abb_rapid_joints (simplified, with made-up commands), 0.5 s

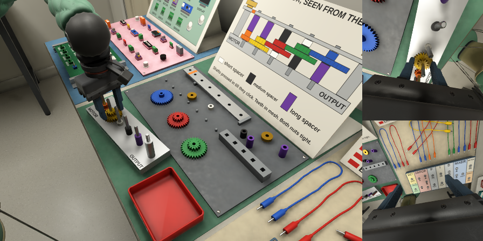R joints 135 67 -109 103 -68 108 -144, 659 -479 282, 0 0 -100, 0 -100 0, 110. L joints 111 45 -100 137 104 -83 13, 502 102 40, 0 0 -100, -97 -23 0, 41. Torso joints 483. Camera 421 -437 485, 34 63 -70, 86 -51 -4
T_ROB_R: MoveAbsJ [135.0,67.2,-109.3,102.9,-68.5,107.9,-143.8], v10, fine, tool0;
T_ROB_R: g_MoveTo 110.0;
T_ROB_L: MoveAbsJ [111.3,45.1,-100.5,136.7,103.6,-82.5,12.7], v10, fine, tool0;
T_ROB_L: g_MoveTo 40.8;
Set_torso [483.1];

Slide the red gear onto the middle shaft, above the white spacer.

T_ROB_L: MoveAbsJ [114.0,45.3,-98.0,135.7,108.1,-84.5,11.7], v80, fine, tool0;
